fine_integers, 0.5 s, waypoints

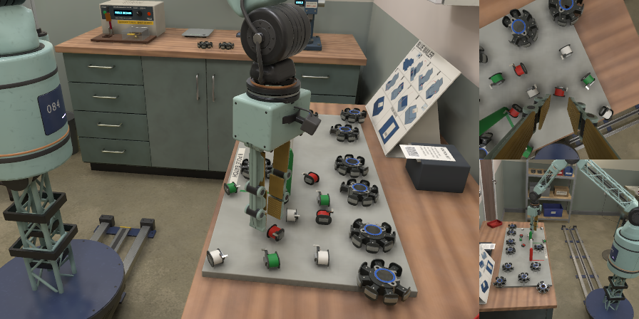R 782 -397 918, 0 0 -100, -55 -83 0, 43. Base. Camera 807 -1071 1384, -10 88 -46, 99 12 1
78176,-39726,91809,-30065,9019,-9,4342,0,0,0

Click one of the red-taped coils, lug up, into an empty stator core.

78313,-39536,88862,-30008,9253,47,341,-3,19,0
